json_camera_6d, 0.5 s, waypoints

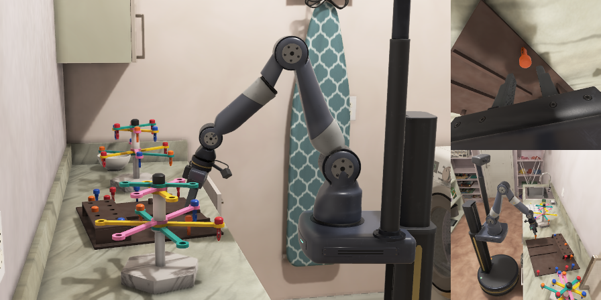R -110 166 1894, -30 93 21, -11 19 -98, 38. Base. Camera 633, 0 -98 -19
{"arm": {"position": [-0.110, 0.166, 1.894], "rotation": [0.948, 0.314, -0.049, -0.112, 0.186, -0.976], "gripper": 0.038}, "base": [0.000, 0.000, 0.000]}

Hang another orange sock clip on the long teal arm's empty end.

{"arm": {"position": [-0.110, 0.197, 1.898], "rotation": [0.948, 0.316, -0.046, -0.110, 0.189, -0.976], "gripper": 0.038}, "base": [0.000, 0.000, 0.000]}
